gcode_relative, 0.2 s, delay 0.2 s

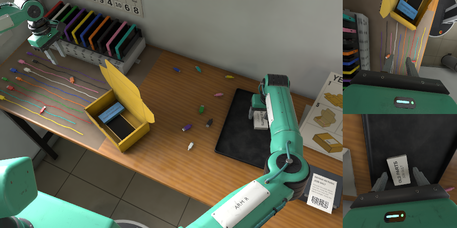R 754 -420 33, -1 0 -100, -25 97 0, 74. L 635 362 241, -8 -15 -99, -99 15 6, 35. Base. Camera 94 -314 1044, 47 20 -86, 34 -94 -4

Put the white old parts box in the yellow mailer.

T1 G91 G1 X-0.2 Y-0.1 Z-0.3
